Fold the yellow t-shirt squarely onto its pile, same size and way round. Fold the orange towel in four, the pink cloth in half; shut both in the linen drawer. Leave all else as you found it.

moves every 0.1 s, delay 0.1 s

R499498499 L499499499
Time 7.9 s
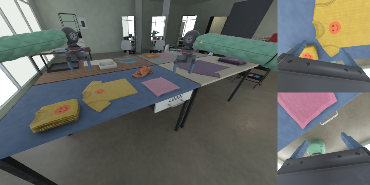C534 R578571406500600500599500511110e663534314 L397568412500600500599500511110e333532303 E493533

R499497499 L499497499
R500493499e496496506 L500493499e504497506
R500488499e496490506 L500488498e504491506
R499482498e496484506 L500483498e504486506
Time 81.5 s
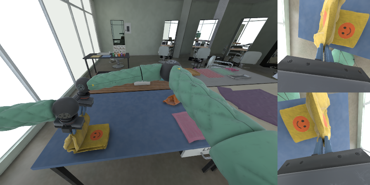C534 R405624360472595484405471490007e546551369 L408624327470595511595529510006e312566271 E493533

R512508500499500503500e511514502 L511507500500500503500
R511506500 L512506500500500503500
R509505501500500502500 L510505500499500502500
R506503499 L507504500
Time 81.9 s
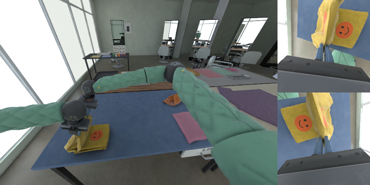C534 R410629360469593483406467491007e552554369 L414629327466593511594533510006e315568279 E493533

R504500499
hold
hold
hold
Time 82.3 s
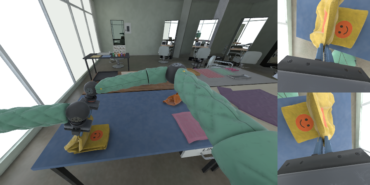C534 R412630360468593483407466490007e554555370 L415630327465593510593534510006e316569281 E493533

hold
hold
L502499500
hold
hold
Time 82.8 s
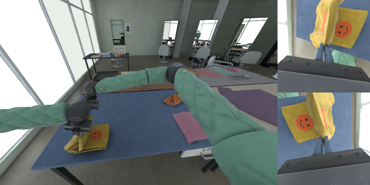C534 R412630360468593483407466490007e554555370 L415630327465593510593534510006e317569281 E493533

hold
hold
R501499500
hold
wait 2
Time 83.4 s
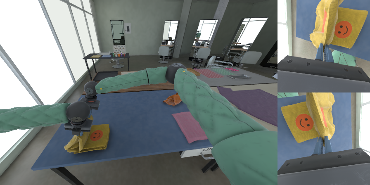C534 R412630361468593483407466490007e554556370 L415630327465593510593534510006e317569282 E493533

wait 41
R503500499500500501500 L504500500500500501500
R506502499500500502500 L506502500500500502500
R509504500500500502500 L509505501500500502500
R510506501500500502500 L511506501500500502500
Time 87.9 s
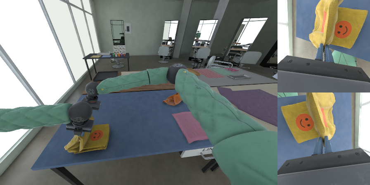C534 R413631361466593483407464490007e556556370 L417631328463592510593536510006e318570284 E493533

R511507501499500503500 L511507501500500503500
R511507500499500503500 L511508500500500503500e510502518
R511507500500500503500 L511508500500500503500e509496518
R510507500500499503500 L511507500e511496517
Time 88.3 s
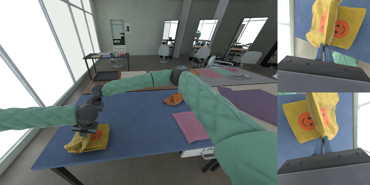C534 R417635361463591482409461491007e561560370 L421635328460591510591539509006e322571291 E493533

R510507501 L511506500500500502500e511496517
R511508500500500502500 L511508500500500503500e512497519
R511507500500500503500 L511507501500500503500e512495519
R511508501499500503500 L511507501500500503500e514497519
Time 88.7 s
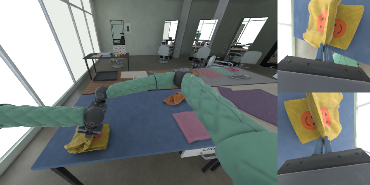C534 R421638362460590482410458490007e567563370 L424638329457590510590542510006e327569300 E493533

R510508500499500503500 L511507500499500502500e513496517
R510508499500500503500 L511508500499500502500e515496518
R510507500500500503500 L510507500500500503500e514495518
R510507500500500503500 L510508500500500503500e514494518
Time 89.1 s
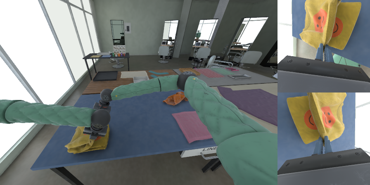C534 R425642362456588481412453490007e573567369 L429642329453588509588546509006e333566308 E493533

R510508500500500503500 L510508500500500503500e516495518
R511509501500500503500 L511508500e517496517
R510509500 L511509500500500502500e516496517
R509508500500500502500 L510509500499500502500e516496516
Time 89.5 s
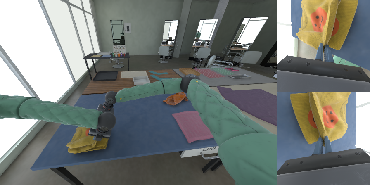C534 R429647363452586481414450490007e578572368 L433647330450586509586550510006e340564316 E493533

R509508500 L509508500e514497513
R510509500499500502500 L509509500500500501500e516495514
R509508500 L509509500500500502500e516495515
R509509500500500501500 L509508500e515497513
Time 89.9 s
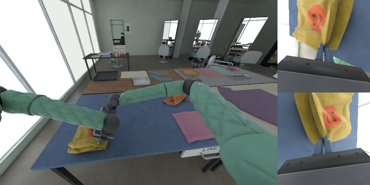C534 R432651363450585481415448491007e583575367 L436651330448585509585552509006e347562322 E493533

R507506500 L507506500e510500508
R505505499500500501500 L505504500500500501500
L503502499
hold
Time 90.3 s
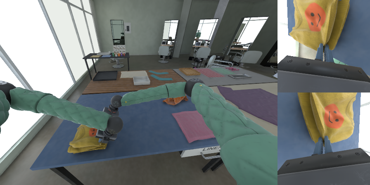C534 R435654363449584480416447491007e585578366 L439653330446584509584553509006e352560327 E493533

hold
R501499499
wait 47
R502499499 L502499499
R503500499500500501500 L503500499
